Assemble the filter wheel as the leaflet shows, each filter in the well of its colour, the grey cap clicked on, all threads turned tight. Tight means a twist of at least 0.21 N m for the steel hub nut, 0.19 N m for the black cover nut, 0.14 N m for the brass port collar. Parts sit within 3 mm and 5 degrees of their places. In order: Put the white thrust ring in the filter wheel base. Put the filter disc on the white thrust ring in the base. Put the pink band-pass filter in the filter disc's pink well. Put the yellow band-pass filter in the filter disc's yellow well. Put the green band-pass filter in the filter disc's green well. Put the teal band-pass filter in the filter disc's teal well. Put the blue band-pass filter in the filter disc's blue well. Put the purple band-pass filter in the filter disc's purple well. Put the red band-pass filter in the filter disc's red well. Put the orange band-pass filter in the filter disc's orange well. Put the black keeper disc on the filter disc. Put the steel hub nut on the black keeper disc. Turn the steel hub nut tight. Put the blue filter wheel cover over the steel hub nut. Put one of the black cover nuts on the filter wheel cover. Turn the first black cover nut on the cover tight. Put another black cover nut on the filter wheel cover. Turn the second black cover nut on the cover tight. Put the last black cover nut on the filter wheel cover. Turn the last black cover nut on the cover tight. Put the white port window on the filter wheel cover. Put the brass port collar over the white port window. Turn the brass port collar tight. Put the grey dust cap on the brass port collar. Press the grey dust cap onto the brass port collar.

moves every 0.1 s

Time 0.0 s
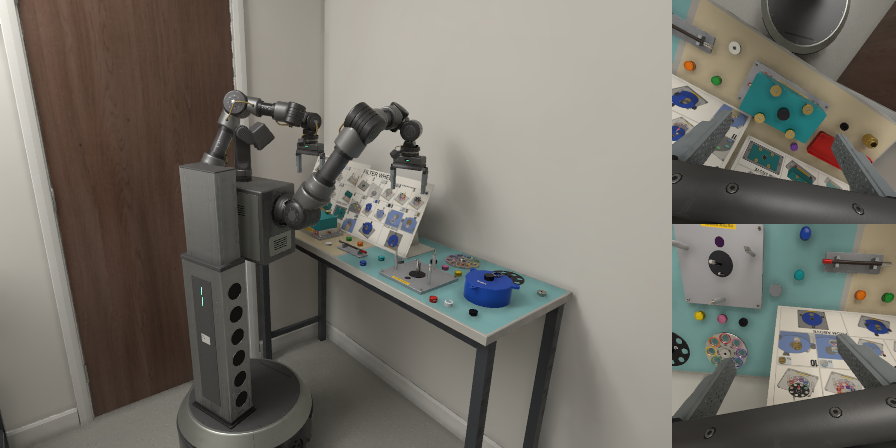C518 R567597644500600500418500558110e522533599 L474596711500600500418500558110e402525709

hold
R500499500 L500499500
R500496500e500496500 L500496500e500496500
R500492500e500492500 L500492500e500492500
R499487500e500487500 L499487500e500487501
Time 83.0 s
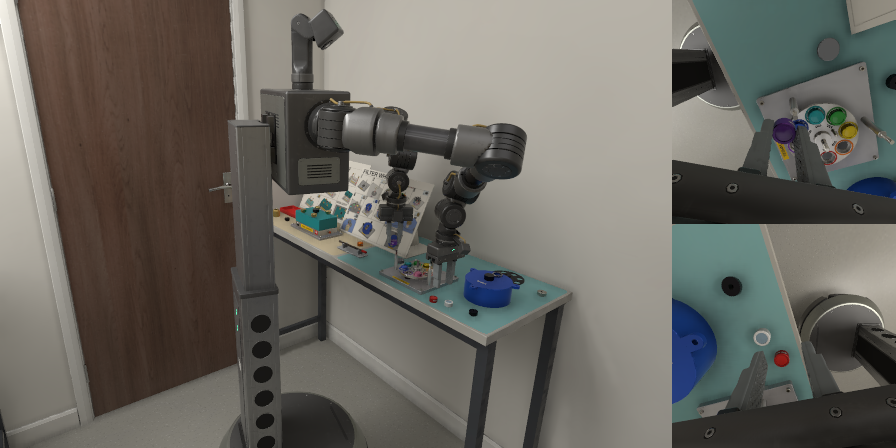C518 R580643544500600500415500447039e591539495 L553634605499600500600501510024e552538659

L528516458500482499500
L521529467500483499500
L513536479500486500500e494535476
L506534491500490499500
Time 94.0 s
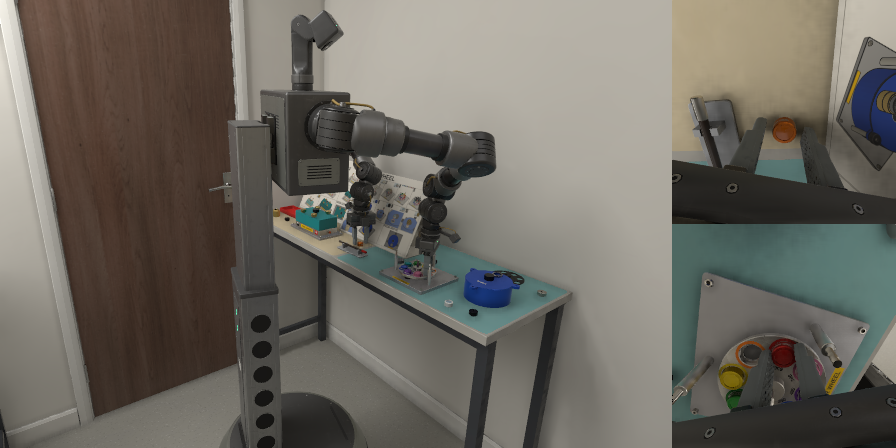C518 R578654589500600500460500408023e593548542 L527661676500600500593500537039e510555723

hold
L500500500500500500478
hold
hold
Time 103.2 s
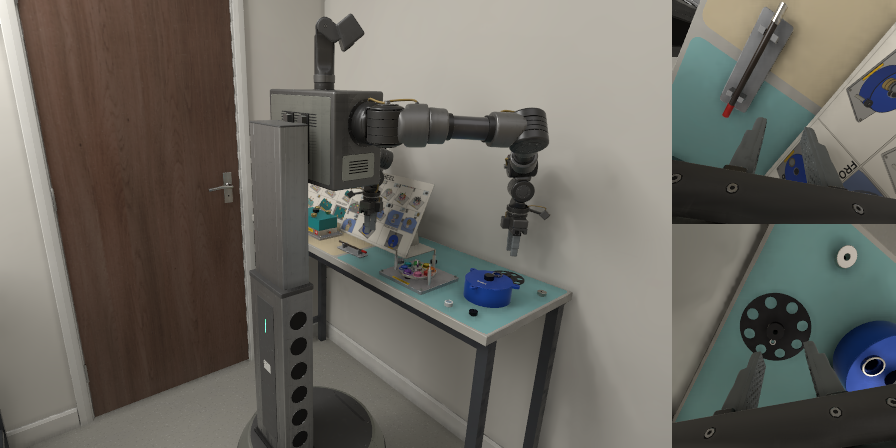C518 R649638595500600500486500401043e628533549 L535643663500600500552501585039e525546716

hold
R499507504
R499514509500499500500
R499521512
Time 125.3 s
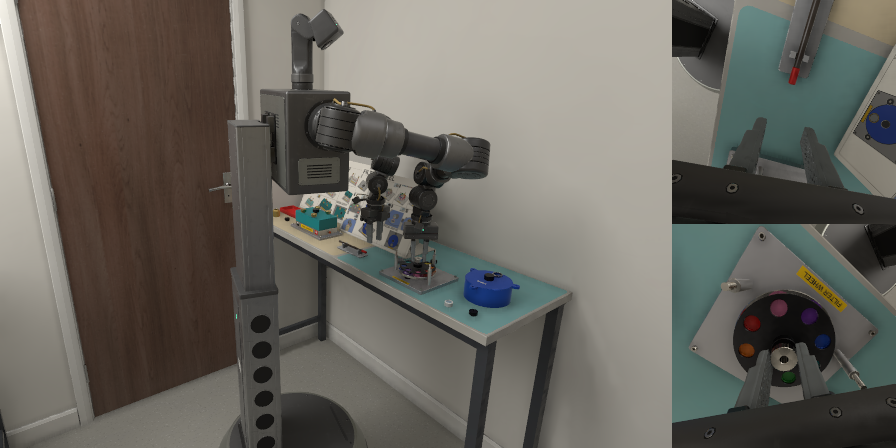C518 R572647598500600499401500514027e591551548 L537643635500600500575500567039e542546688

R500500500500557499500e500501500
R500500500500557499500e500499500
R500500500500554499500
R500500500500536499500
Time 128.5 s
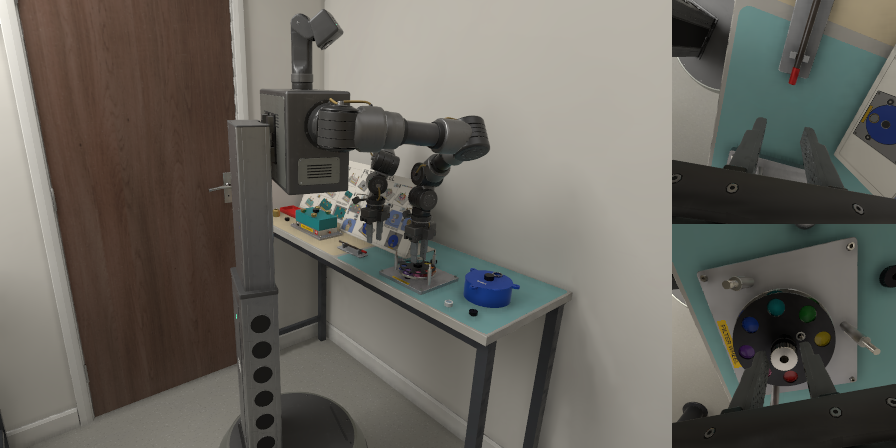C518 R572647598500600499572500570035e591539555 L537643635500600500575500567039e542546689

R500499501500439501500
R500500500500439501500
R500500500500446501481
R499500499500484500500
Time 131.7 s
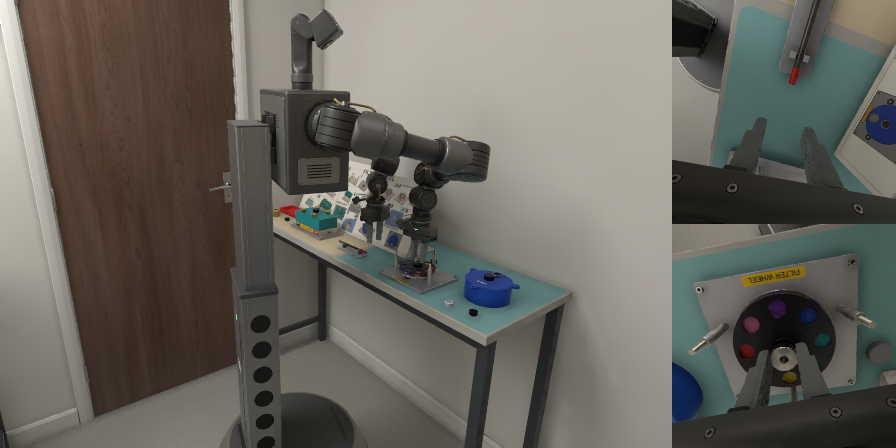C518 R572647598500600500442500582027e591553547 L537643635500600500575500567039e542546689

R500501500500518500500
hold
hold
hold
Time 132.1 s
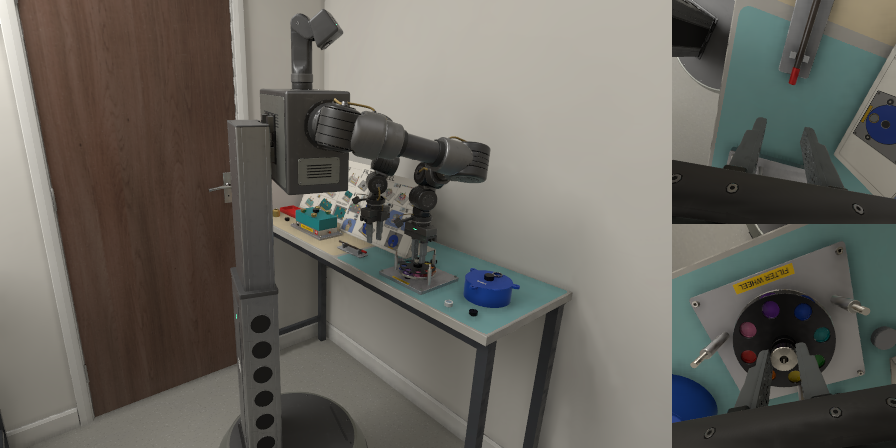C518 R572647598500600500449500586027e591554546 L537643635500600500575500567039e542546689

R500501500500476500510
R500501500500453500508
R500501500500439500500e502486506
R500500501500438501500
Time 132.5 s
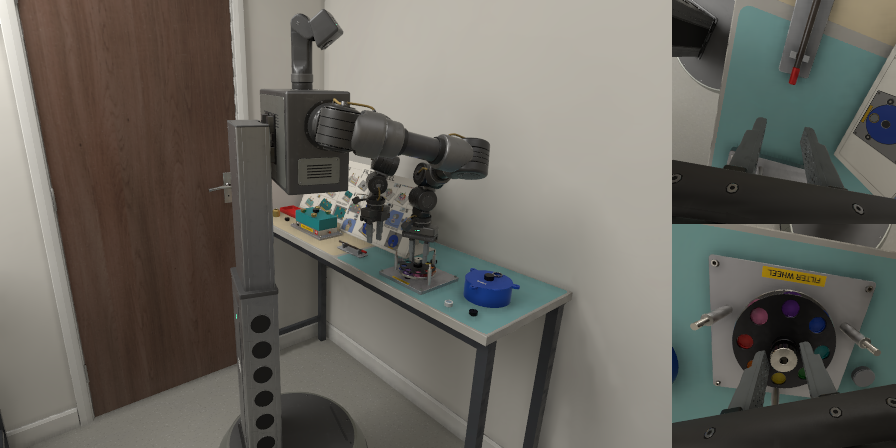C518 R572647598500600500410500544035e591551548 L537643635500600500575500567039e542546689

R500499500500437501500
R500499500500437500500
R500500500500438500500e501485507
R500500500500438500500
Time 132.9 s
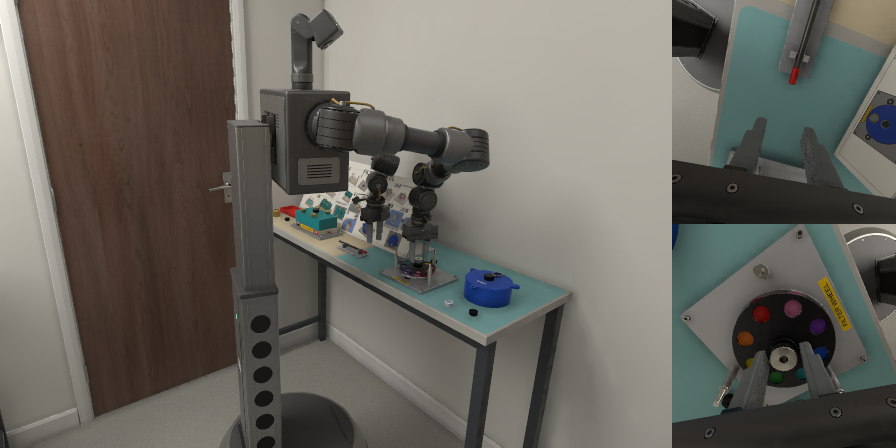C518 R572647598500600500408500462035e592546550 L537643635500600500575500567039e542546689

R500500500500439500500
R499499500500438501500e499486510
R500499500500438501500
R500499500500438501500e499490507
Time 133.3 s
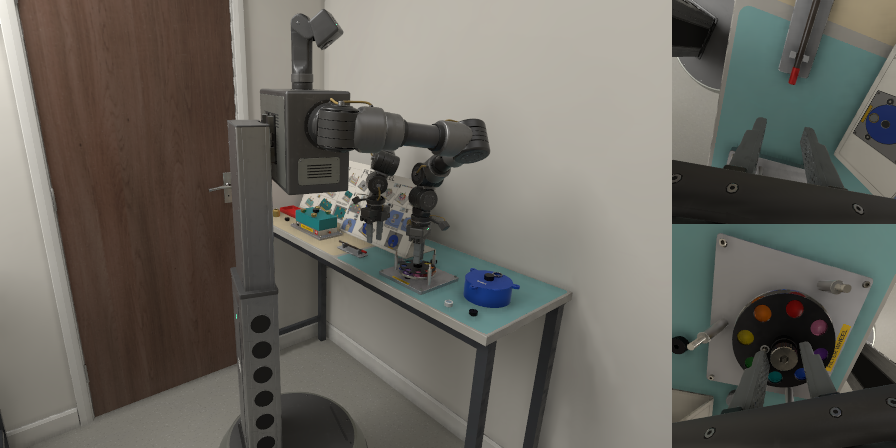C518 R572647598500600499466499406035e591540554 L537643635500600500575500567039e542546689

R500500500500438500500e500495502
R500500500500438500500
R500500500500438500500e500500500
R500500500500438501500
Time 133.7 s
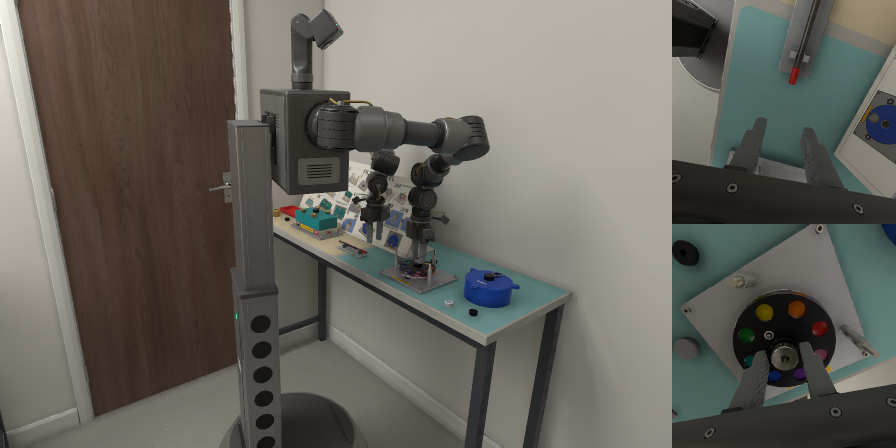C518 R572647598500600499546499411035e591539555 L537643635500600500575500567039e542546689

R500500499500438501500e501503496
R500500500501438501500
R500500500500438500500e501503496
R500500500500438500500
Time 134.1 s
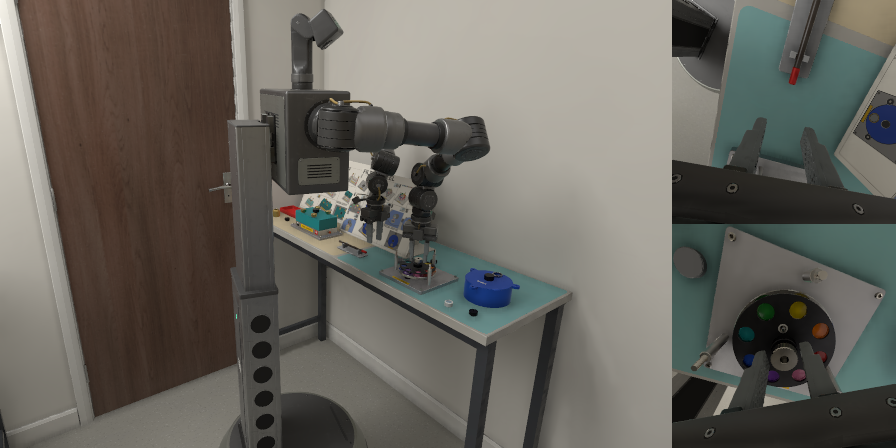C518 R572647598500600499597500474035e591539555 L537643635500600500575500567039e542546689

R500500500500438500500e500503499
R500500500500438501500
R500500500500438501500e501501497
R500499500500438501500
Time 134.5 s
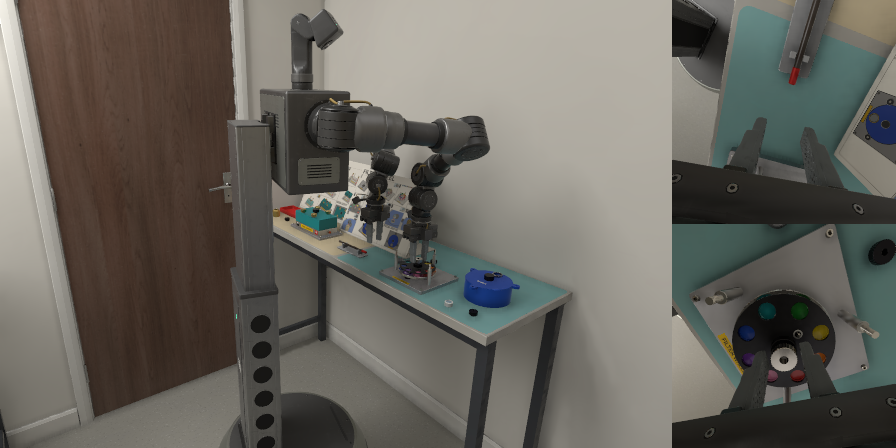C518 R572647598500600500585500553035e591539555 L537643635500600500575500567039e542546689

R500500499500438500500e500503499
R500500500500437500500
R499500500500438501500
R500499500500445501481
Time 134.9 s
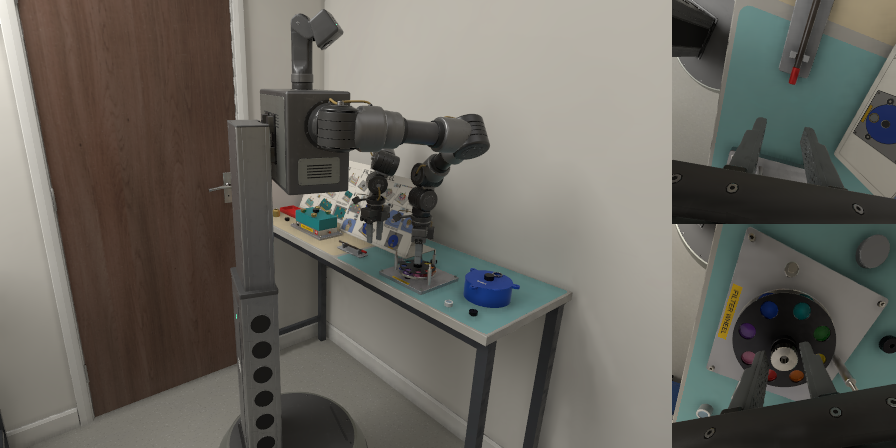C518 R572647598500600500518500598035e591538556 L537643635500600500575500567039e542546689

R500500500500484500500
R499500500500527500500
R499500500500555500500
R499500500500562500500
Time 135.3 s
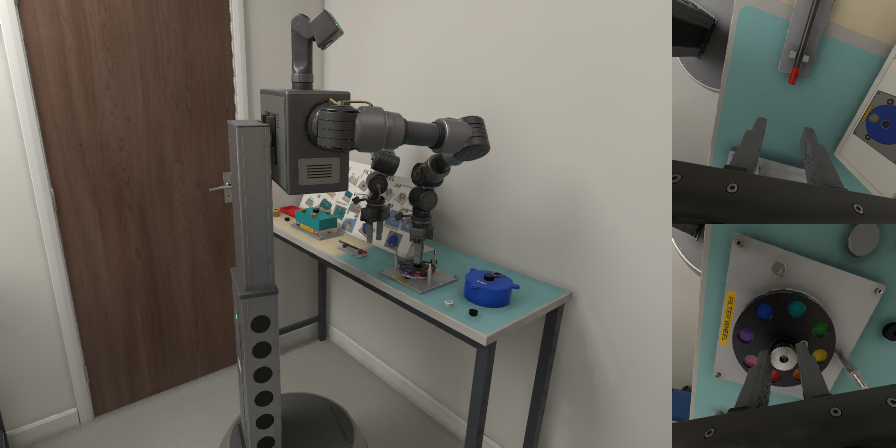C518 R572647598500600499549501587027e591539555 L537643635500600500575500567039e542546689

R499500500500562499500
R499500500500562499500
R499500500500562499500
R499500500500562500500
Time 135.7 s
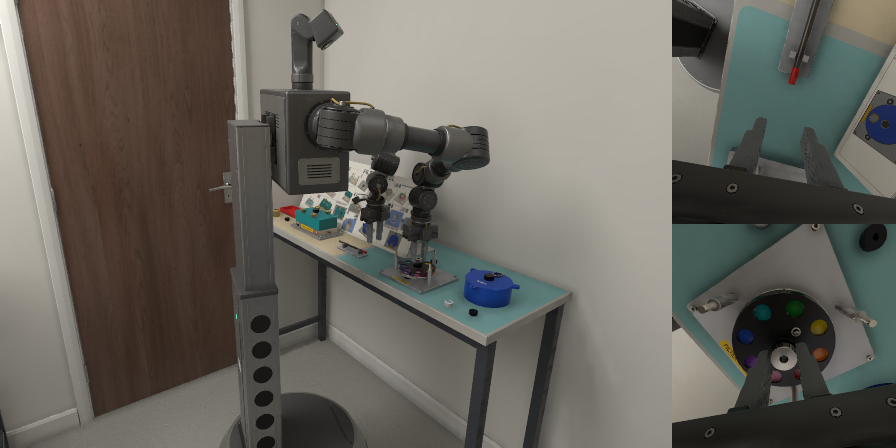C518 R572647598500600499597500523027e592545551 L537643635500600500575500567039e542546689

R500500500500563500500
R500500501500563499500
R500500501500562499500
R500500501500561499500e499511494
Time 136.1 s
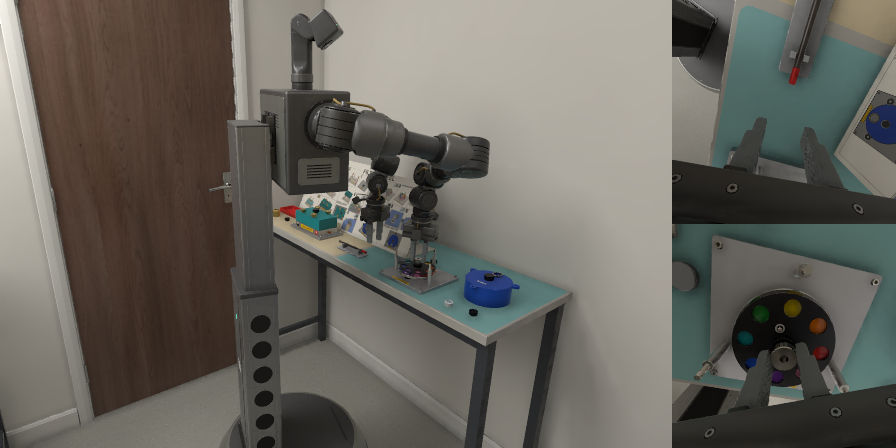C518 R572647598500600499582500443027e591551548 L537643635500600500575500567039e542546689

R500500500500562499500e500503497
R500500500500562499500e500500500
R500500500500562499500
R500500500499562499500e500500501
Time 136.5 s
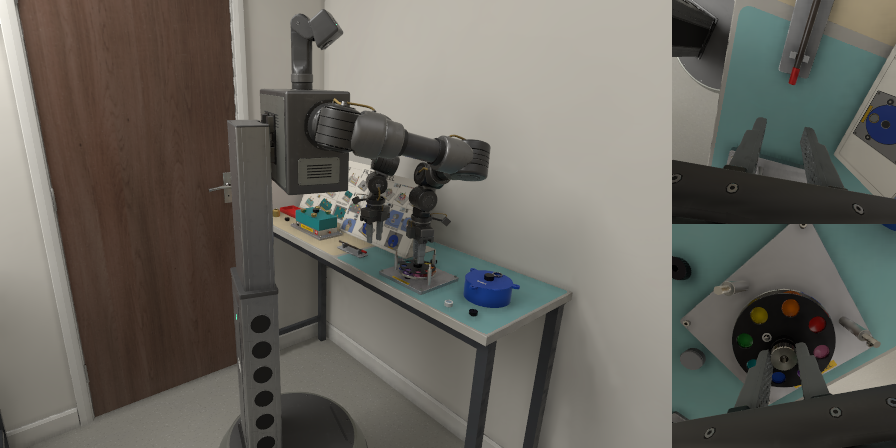C518 R572647598500600500514500401027e591552547 L537643635500600500575500567039e542546689

R500500500499561499500e500498502
R500500500499562499500e500496503
R500499500500562500500e500499501
R500499500500562500500e500500500
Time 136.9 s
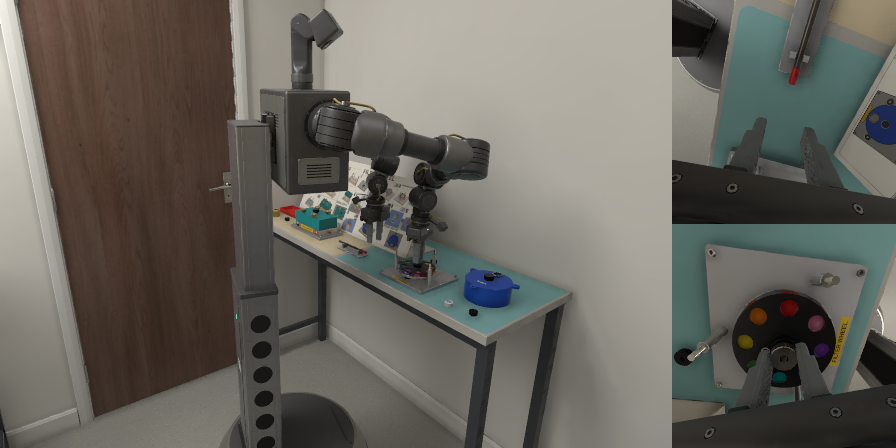C518 R572647598500600500436500423027e591552547 L537643635500600500575500567039e542546689

R500499500500562500500e500498502
R500499500500562500500
R500499500500562499500e500499501
R500499500499562500500e500500501
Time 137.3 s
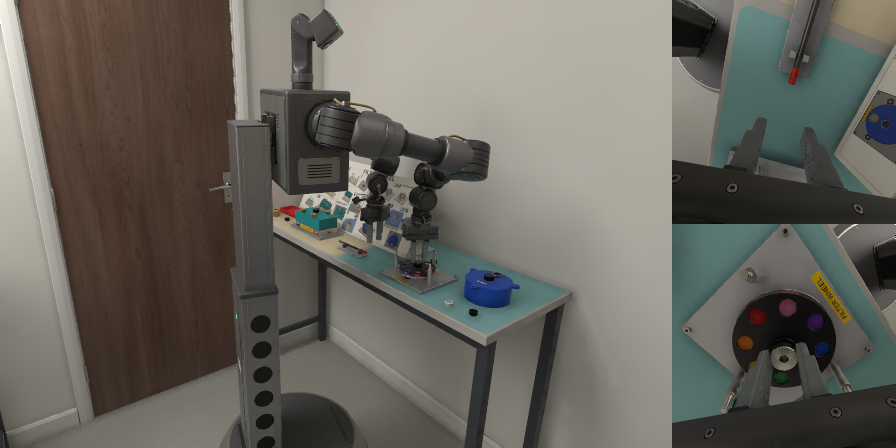C518 R572647598500600500400500494027e591553547 L537643635500600500575500567039e542546689

R500499500499563500500e500499501
R500499500500563499500e500499501
R500499500500562499500
R499499500500558499500e499505498
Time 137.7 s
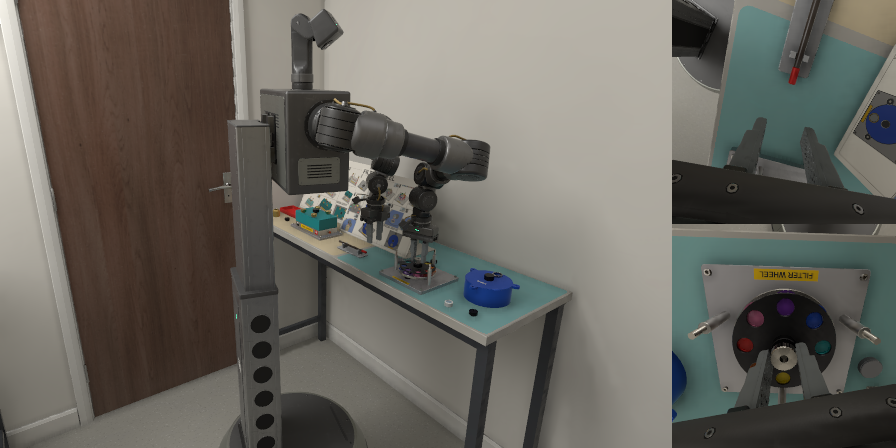C518 R572647598500600500428500570027e591553547 L537643635500600500575500567039e542546689

R499499500500539500500
hold
hold
R499499500500500500500
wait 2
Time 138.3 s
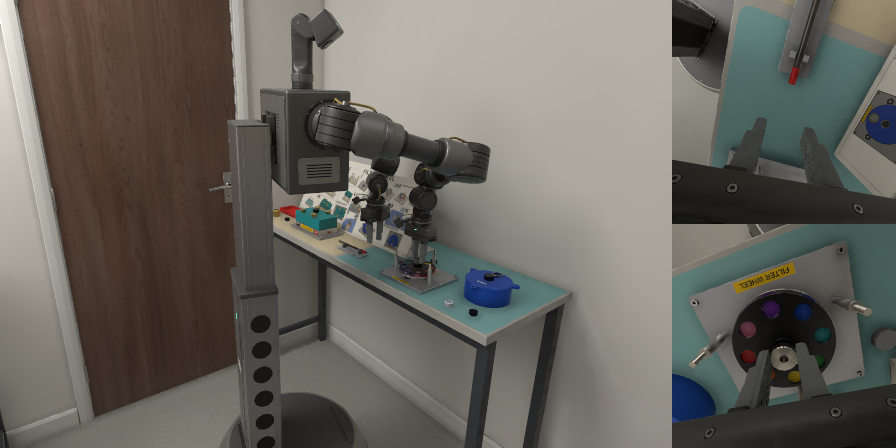C518 R572647598500600500448500585027e591554546 L537643635500600500575500567039e542546689

R499499500500477500510
R499499500500454500508
R499499500500440500500e502486507
R500500500500439500500
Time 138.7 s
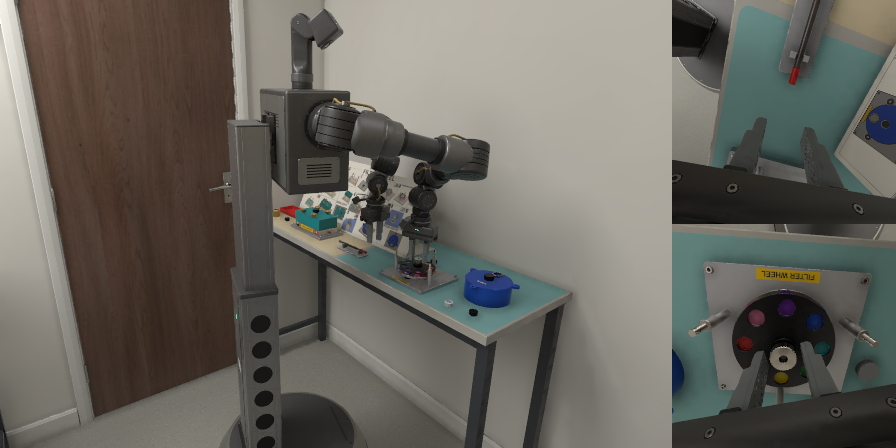C518 R572647598500600500414500551035e591551548 L537643635500600500575500567039e542546689

R500500500500438501500
R500500500500438501500e501486507
R500499500500438501500
R500499499500438500500
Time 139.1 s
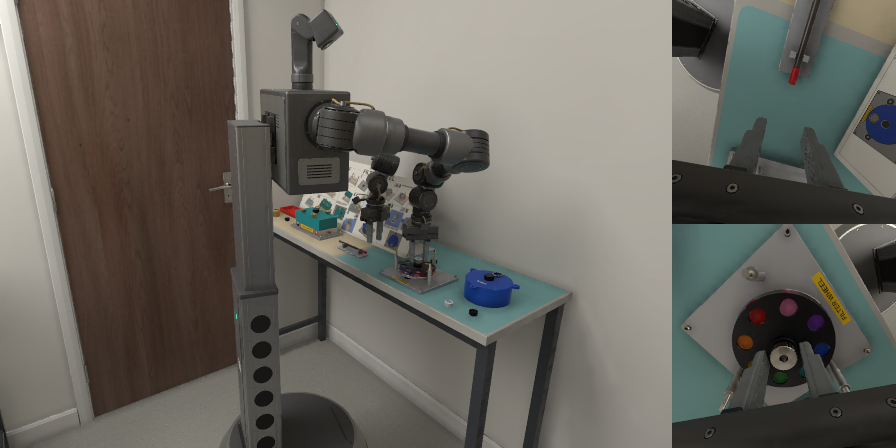C518 R572647598500600500404500472035e592546551 L537643635500600500575500567039e542546689

R500500500500438500500e500485508
R500500500500438500500
R500500500500439500500
R500500500500438501500
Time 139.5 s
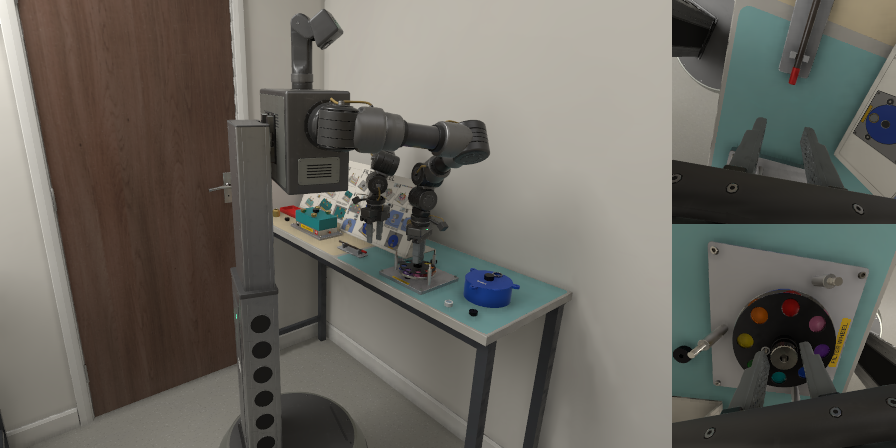C518 R572647598500600499456500410035e591541554 L537643635500600500575500567039e542546689

R500500500500438501500e500495502
R500499500500438501500
R500500500500438500500e500500500
R500499500501438500500e500500500
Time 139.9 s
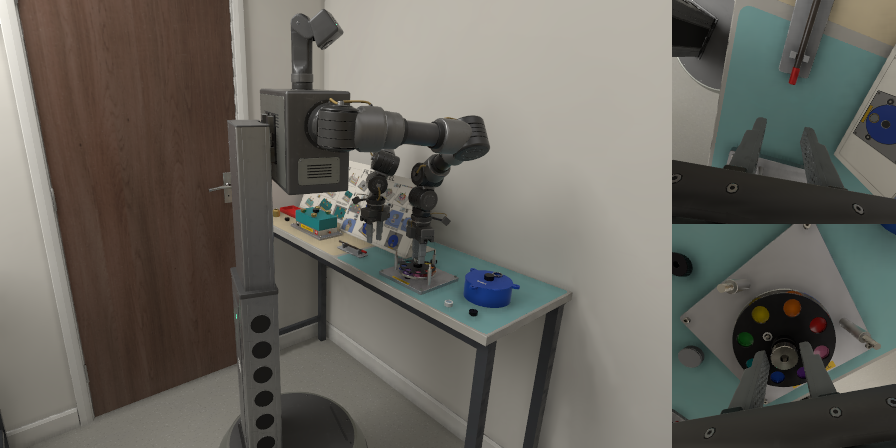C518 R572647598500600499536499407035e591539555 L537643635500600500575500567039e542546689

R500500499500438500500e501503496
R500500500500438501500
R500500500500438501500e500502499
R500500500500438501500
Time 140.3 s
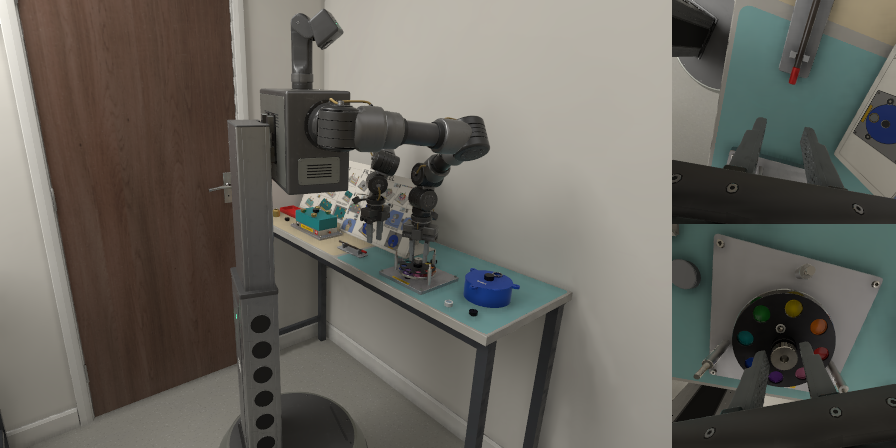C518 R572647598500600499593500463035e591539555 L537643635500600500575500567039e542546689

R500500500500438500500e501501497
R500500500501438500500
R500500500500438501500e501503496
R500499500500438501500
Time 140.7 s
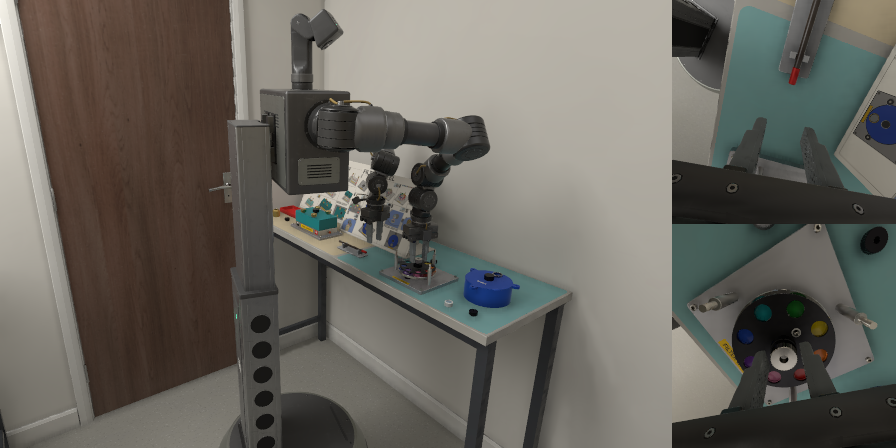C518 R572647598500600500590500544035e591539555 L537643635500600500575500567039e542546689

R500500500500439500500e500503499
R500500500500438500500
R500500499500438500500
R500499500500446501481
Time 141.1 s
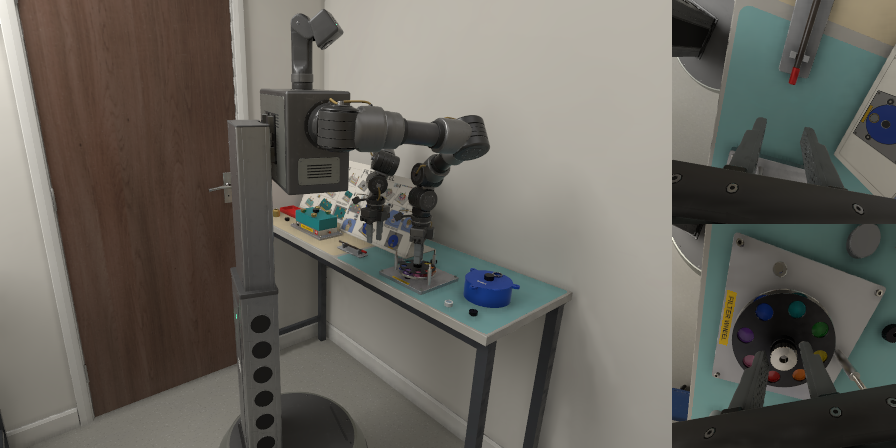C518 R572647598500600499529500596035e591538556 L537643635500600500575500567039e542546689

R499500500500483500500
R499500500500527500500
R499500500500555500500
R500500500500562500500
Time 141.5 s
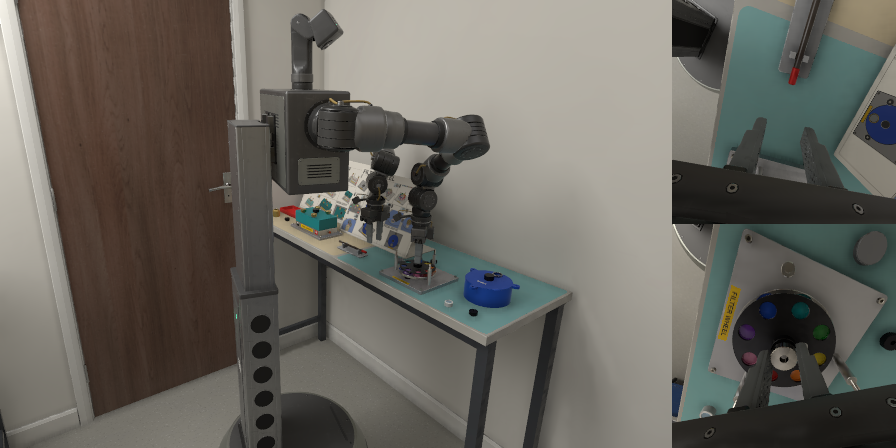C518 R572647598500600499541501591027e591539555 L537643635500600500575500567039e542546689

R500500500500562500500
R500500500500562499500
R500500500500563499500
R500500500500563499500
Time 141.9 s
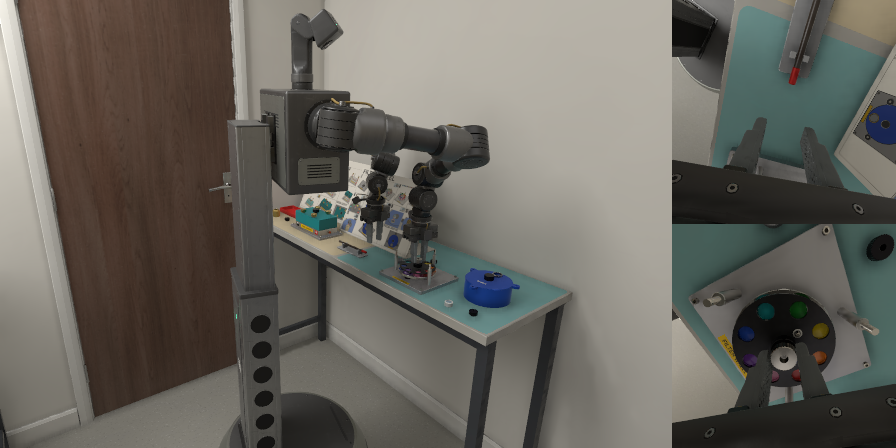C518 R572647598500600499595500531026e592545551 L537643635500600500575500567039e542546689

R500500500500562499500
R500500500500561499500
R500500500500562499500
R500500500500562499500e499511494
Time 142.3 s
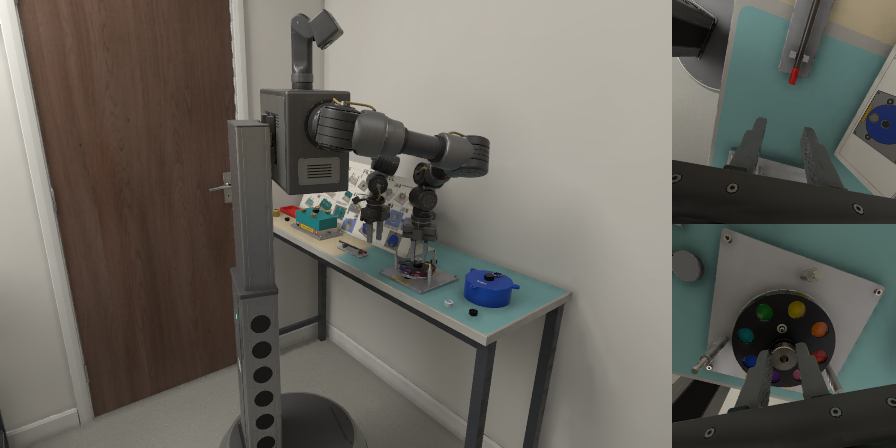C518 R572647598500600499587500452027e591551548 L537643635500600500575500567039e542546689

R500500500500562499500e500503497
R500500500500562499500e500500500
R500500500500563499500
R500500500500563499500e500500501
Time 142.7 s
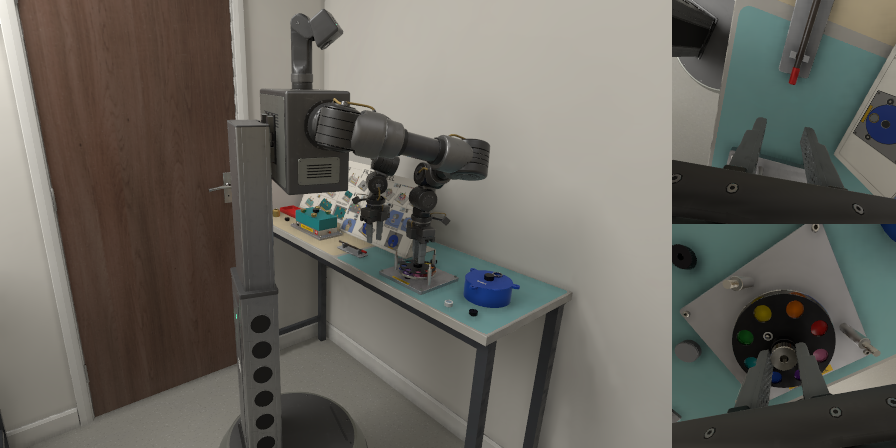C518 R572647598500600500523500403027e591553547 L537643635500600500575500567039e542546689

R499500500500562500500
R499500500500562500500e500497502
R500500500500563500500e500499501
R500500500500562500500e500499501
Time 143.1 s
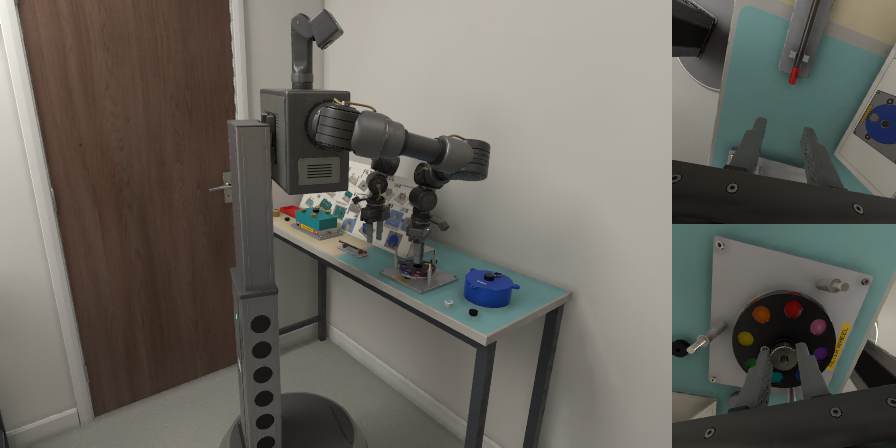C518 R572647598500600500444500417027e591552547 L537643635500600500575500567039e542546689

R500500500500562500500e500499502
R500500500500562500500
R500500500499562499500e500498502
R500500500499562499500e499500503
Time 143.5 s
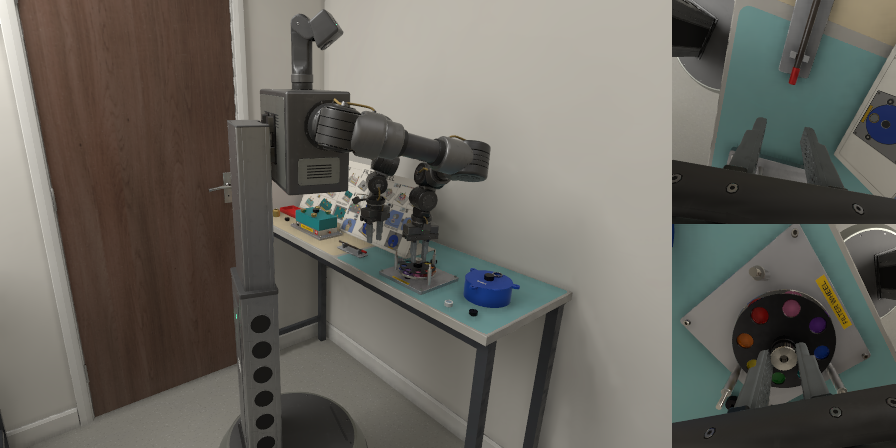C518 R572647598500600500401500486027e591553547 L537643635500600500575500567039e542546689

R500500500500562499500e499501502
R500500500500562499500e500500500
R500500500500562499500
R500500500500558500500e499506498
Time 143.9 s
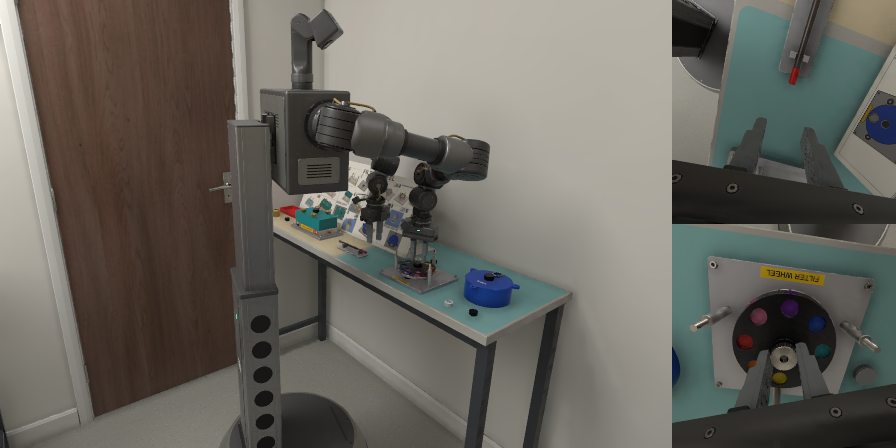C518 R572647598500600499422500563027e591553547 L537643635500600500575500567039e542546689

R500500500500539500500
hold
R500500500500504500500
hold
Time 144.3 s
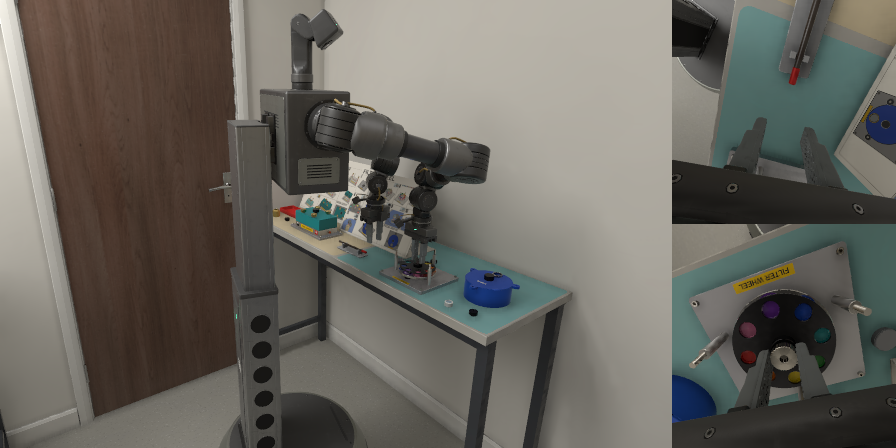C518 R572647598500600500448500586027e591554546 L537643635500600500575500567039e542546689

hold
hold
R500500500500477500510
R500500500500454500508
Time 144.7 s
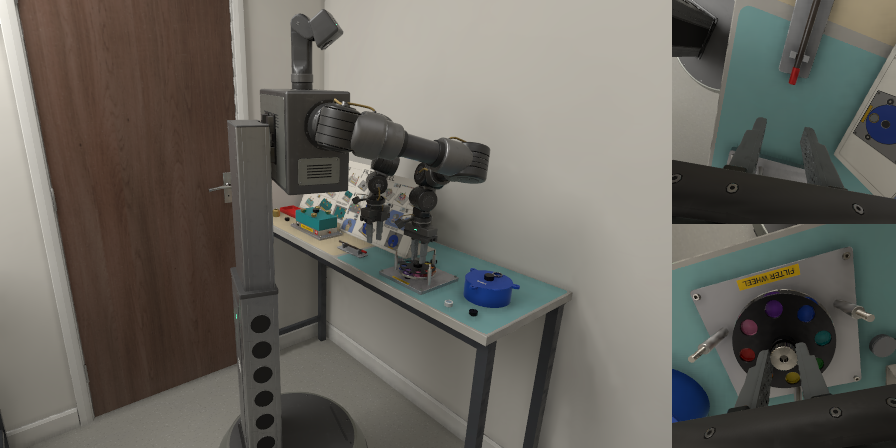C518 R572647598500600499435500576032e591554547 L537643635500600500575500567039e542546689

R500500500500439500500e502486506
R500500500500438500500
R499500500500438501500
R499500500500438501500e501486507
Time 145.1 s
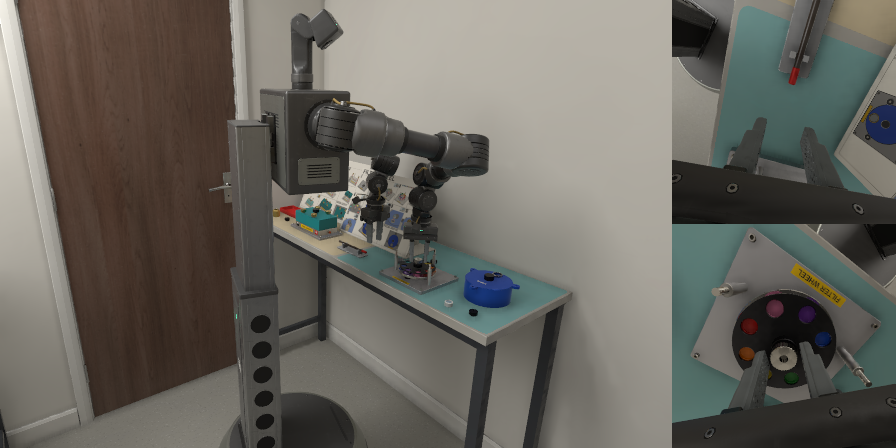C518 R572648598500600499400500503035e591549549 L537643635500600500575500567039e542546689

R500500500500438501500
R500499500500438500500
R500500500500437500500e500485509
R500499500500438501500
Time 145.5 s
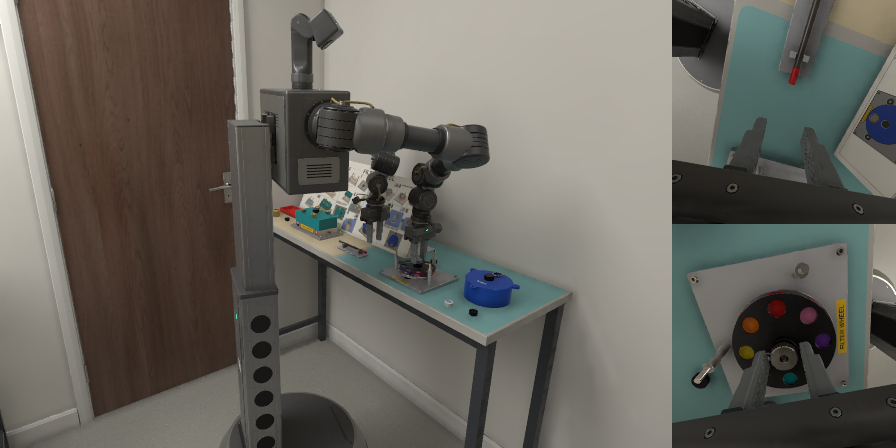C518 R572648598500600499430500428035e591544552 L537643635500600500575500567039e542546689

R500500500500438501500
R500500500501439501500
R499500500501438500500e500495502
R500499500500437500500
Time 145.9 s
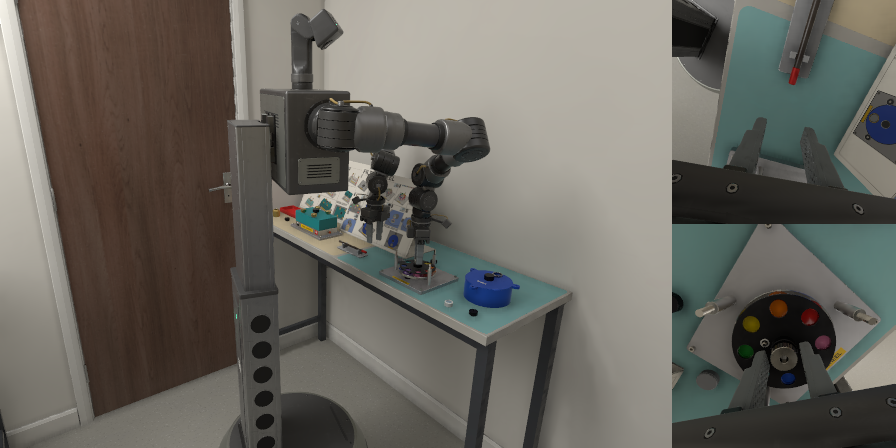C518 R572647598500600500506500400035e591540554 L537643635500600500575500567039e542546689

R500500500500438500500e500500500
R500500500500439501500e500500500
R500500499500439501500e501503496
R500500500500439500500
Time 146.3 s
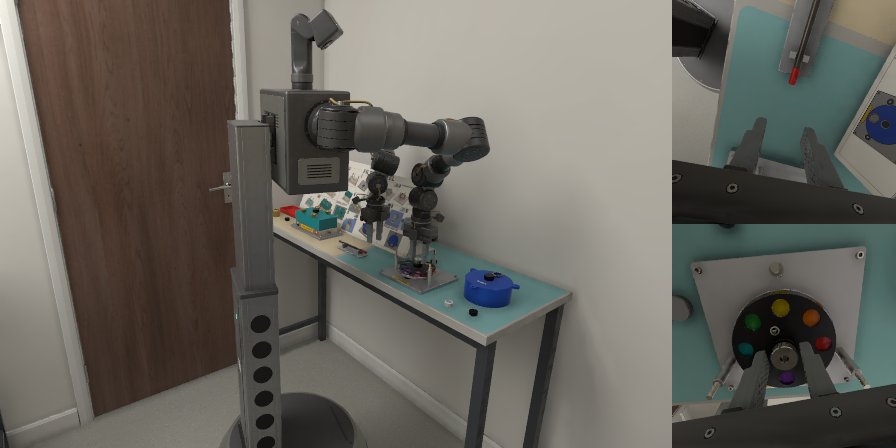C518 R572647598500600499577500436035e591539555 L537643635500600500575500567039e542546689

R500500500500438500500e500502499
R500500500500438500500
R500500500500438501500e501503496
R500500500500438501500
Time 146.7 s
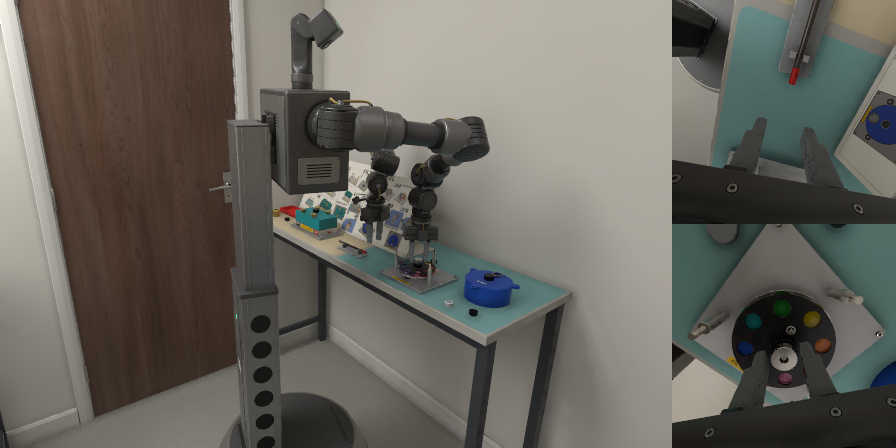C518 R572648598500600499599500514035e591539555 L537643635500600500575500567039e542546689

R500500500500438501500e501501497
R500499500500438500500
R500500500500438500500e500502499
R500499500500438500500
